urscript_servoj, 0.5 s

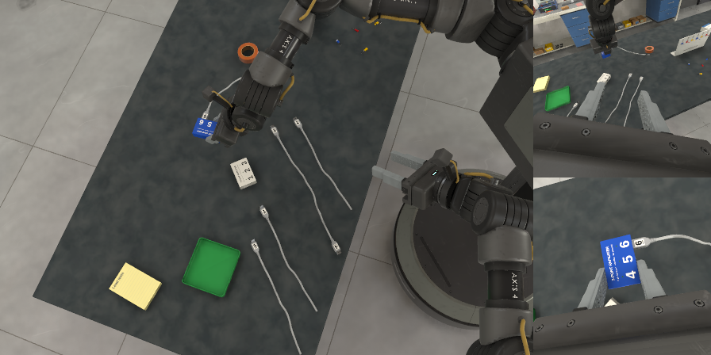R joints 104 37 -124 81 -64 -19 -3, 676 -452 107, 42 -38 -82, -68 -73 0, 44. L joints 97 9 -79 135 -61 -44 -56, 402 -125 298, 42 -80 -42, -90 -30 -33, 50. Torso joints 689. Camera 715 186 1343, -8 -35 -93, -90 42 -8
servoj([1.8215, 0.6448, -2.1696, 1.4189, -1.1237, -0.3399, -0.0567]) # right
rq_move(152) # right
servoj([1.7016, 0.1497, -1.3764, 2.3616, -1.0621, -0.7670, -0.9855]) # left
rq_move(138) # left
set_torso([0.689])

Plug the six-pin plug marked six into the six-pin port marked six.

servoj([1.6325, 0.5109, -2.1732, 1.1358, -0.9629, -0.3256, -0.1619]) # right
rq_move(175) # right
servoj([1.7027, 0.1493, -1.3762, 2.3628, -1.0625, -0.7671, -0.9836]) # left
